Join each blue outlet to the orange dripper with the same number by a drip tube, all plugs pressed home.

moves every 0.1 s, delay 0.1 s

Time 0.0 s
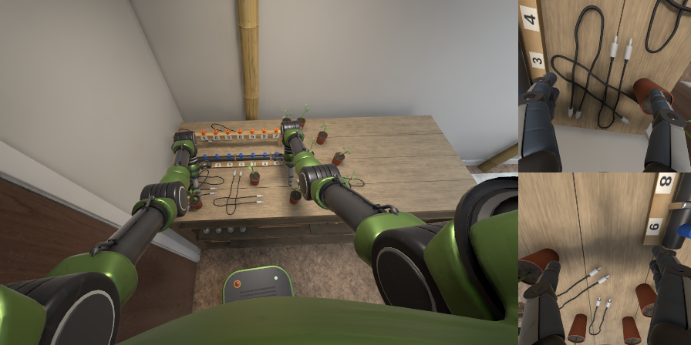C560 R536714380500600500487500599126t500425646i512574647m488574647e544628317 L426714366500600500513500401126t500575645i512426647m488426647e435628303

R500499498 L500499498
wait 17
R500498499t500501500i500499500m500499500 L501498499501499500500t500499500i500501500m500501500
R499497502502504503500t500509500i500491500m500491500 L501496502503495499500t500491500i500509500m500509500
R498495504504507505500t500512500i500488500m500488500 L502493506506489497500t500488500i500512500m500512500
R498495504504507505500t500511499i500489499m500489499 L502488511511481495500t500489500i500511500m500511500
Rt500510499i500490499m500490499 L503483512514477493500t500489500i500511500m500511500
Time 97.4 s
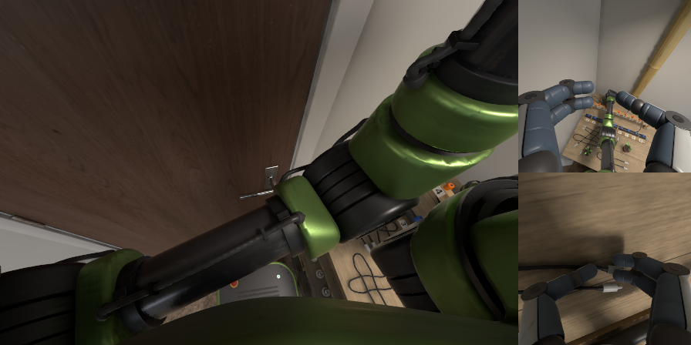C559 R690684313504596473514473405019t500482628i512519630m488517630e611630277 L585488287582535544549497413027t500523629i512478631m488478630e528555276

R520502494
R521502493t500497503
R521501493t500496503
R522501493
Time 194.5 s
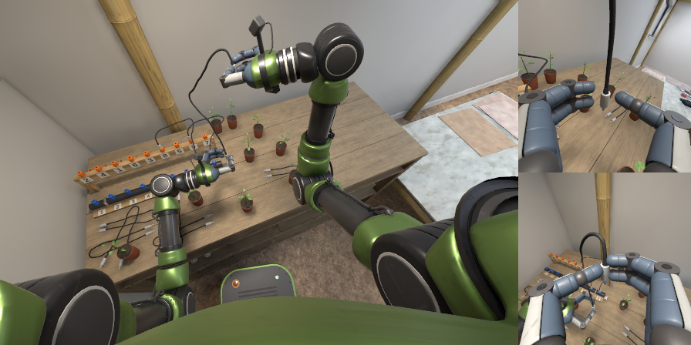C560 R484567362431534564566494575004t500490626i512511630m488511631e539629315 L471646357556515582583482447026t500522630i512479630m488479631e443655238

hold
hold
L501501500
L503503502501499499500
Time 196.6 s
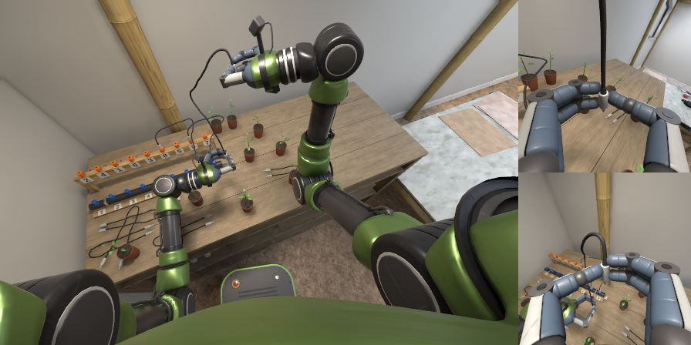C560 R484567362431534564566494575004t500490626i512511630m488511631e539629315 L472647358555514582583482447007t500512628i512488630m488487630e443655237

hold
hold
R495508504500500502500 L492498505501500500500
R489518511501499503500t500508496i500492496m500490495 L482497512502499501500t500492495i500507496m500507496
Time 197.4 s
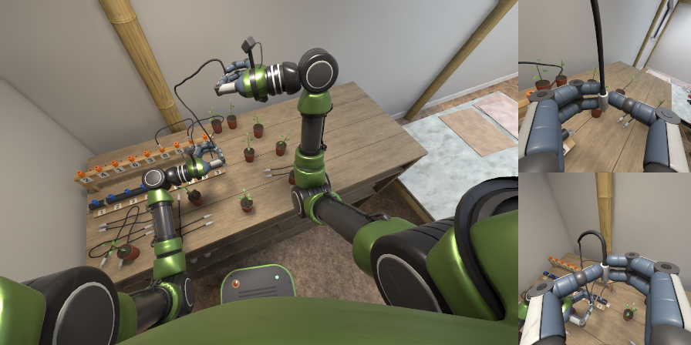C559 R476579370428528563565497576004t500490627i512511630m488511631e539636308 L460646366554512583584486447005t500511628i512489630m488488630e441655245

R468561531505501509500 L444493532503501504500
R468562530505503509500 L444493531502503504500t500495498i500506497m500507497
R467562531505505509500 L445493531501504504500
R467562531505506508500 L446493531500504504500
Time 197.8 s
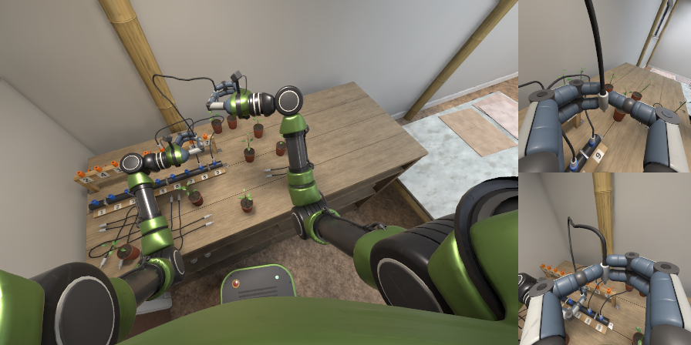C560 R465600381426517565566499575004t500490627i512511630m488511631e539644295 L440644378556511582583492445006t500511628i512489630m488488630e432651262

R467561532504507507500 L447493532500503505500t500493496m500507496
R467560532504508505500 L449493533501502505500t500492495i500508496m500508495
R466559532504509503500 L451493534502500505500t500493496i500507496m500507496
R465558530504510500500 L453494534502499505500t500492496i500508496m500508496
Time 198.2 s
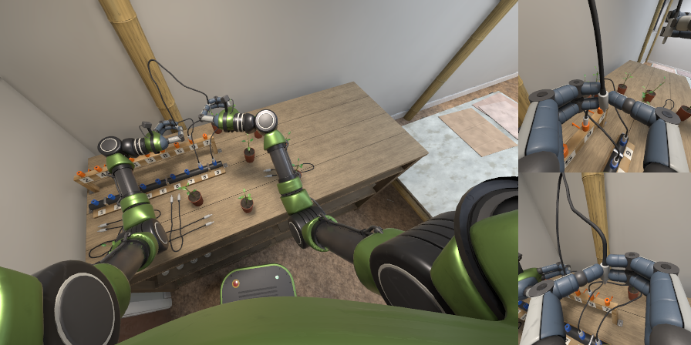C560 R453622393431507572572501569004t500490627i512511630m488511631e537646289 L422642390559513580581497441005t500511628i512489630m488488630e420642279

R465556527504509498500 L458495532502497506500t500491495m500509495
R467554522504508497500 L463496529502496506500
R472552517504506496500 L471498523503496506500
R478550512503505496500 L478498518502496505500i500509495
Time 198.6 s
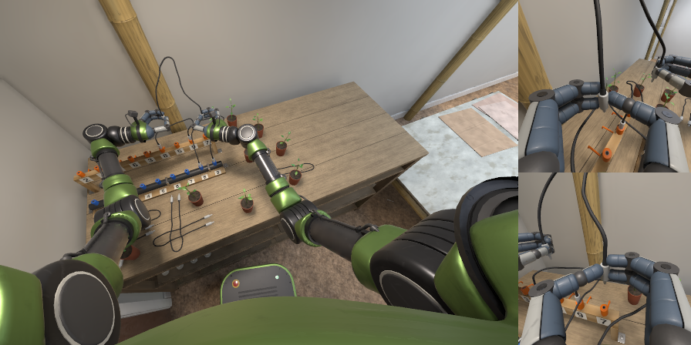C560 R441643403439505579579496561004t500490627i512511630m488511631e531643292 L407641401555515582582504444005t500511628i512489630m488489630e409630291

R486545506502504497500 L487499511502497504500
R494541502 L493499506
R499533500500501499500 Lt500495498i500506497m500506497
R501525499
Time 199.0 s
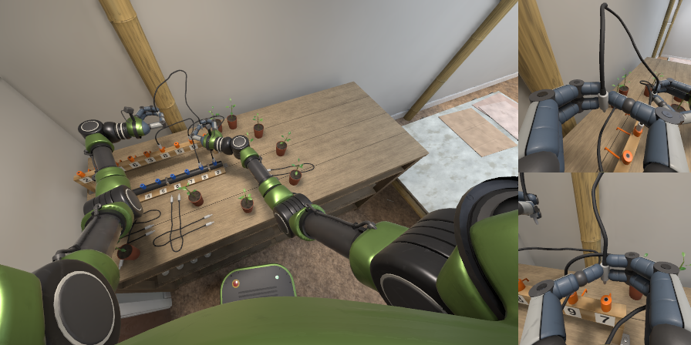C560 R436659405443505582582492557004t500490627i512511630m488511631e527639296 L401641406552515584584508446005t500511628i512489630m488489630e405624296

R501514499500500499500
hold
hold
hold
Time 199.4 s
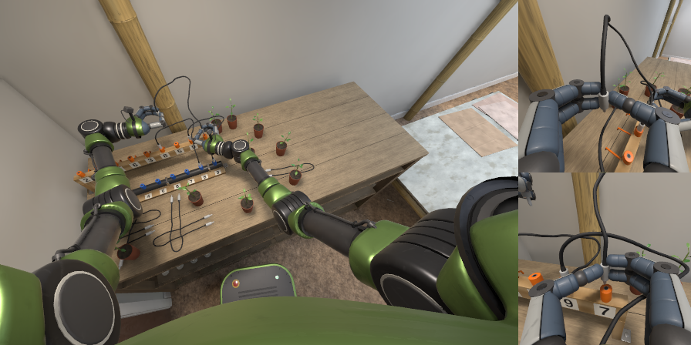C560 R436665406443505582581491557004t500490627i512511630m488511631e526638298 L401641406552515584584508446006t500511629i512489630m488489630e405624296

hold
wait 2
R502498499 L502498499
hold
hold
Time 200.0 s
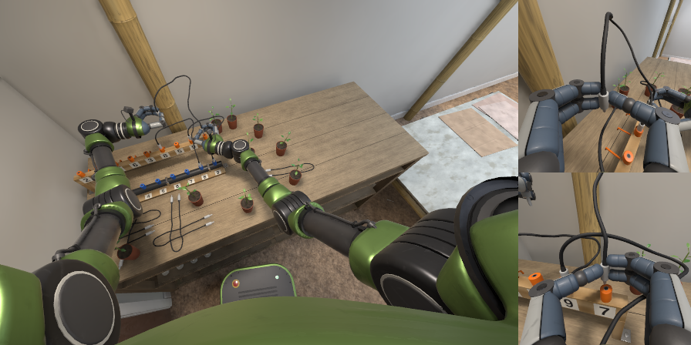C560 R436665406443506582581491557004t500490627i512511630m488511631e526638298 L401641406552515584584508446006t500511629i512489630m488489630e405624296

R502499499
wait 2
R502501499499500500500
R503503499
R503505499
R502505499
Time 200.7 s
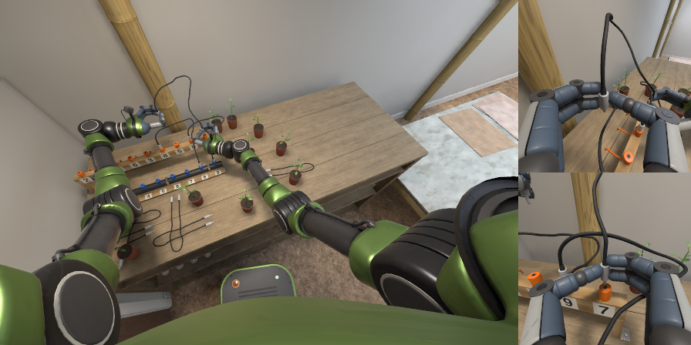C560 R436665406443506582581491557004t500490627i512511630m488511631e526638298 L401641406552515584584508446006t500511629i512489630m488489630e405624296

R501505499
R501505498
hold
R501502499499500500500
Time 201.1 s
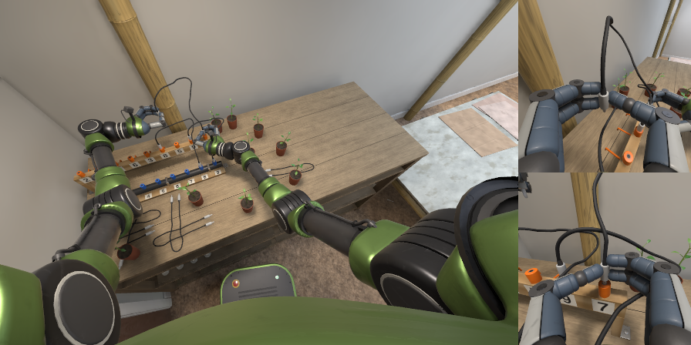C560 R437667406443506582581491557004t500490627i512511630m488511631e525638298 L401641406552515584584508446006t500511629i512489630m488489630e405624296

R501501499 L502499499
hold
hold
R501504498t500511493i500490494m500488493
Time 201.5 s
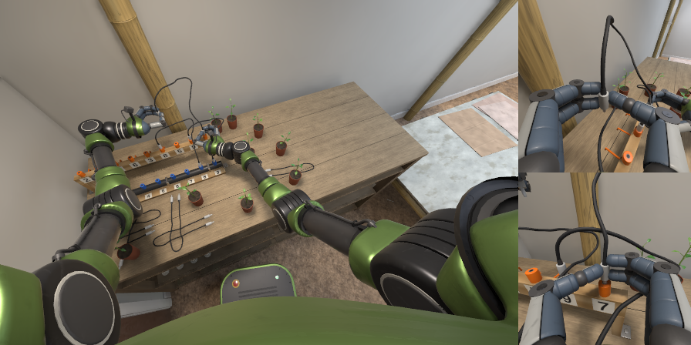C560 R436668406443507582581492557004t500490627i512511630m488511631e525638299 L401641406552515584584508446006t500511629i512489630m488489630e405624296

R501508498500499500500t500515490i500486492m500485491
R501513498499499500500m500485490
R501517498
R501518498498500499500t500512493i500488493m500486492
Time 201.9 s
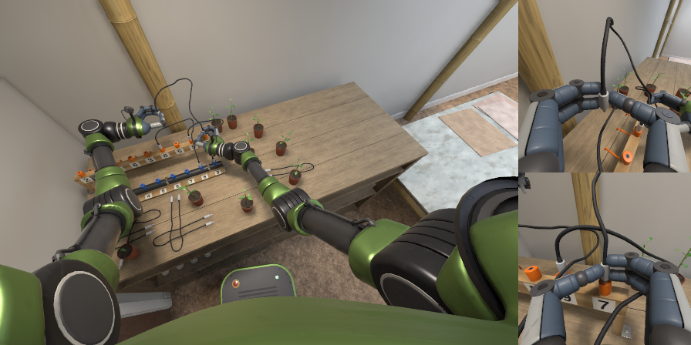C559 R436669406442507581581492558002t500491626i512510630m488511631e525637300 L401640406552515584584508446006t500511629i512489630m488489630e405624297

R501519497t500511493
R501519496
R502519495
Rt500512492i500487493
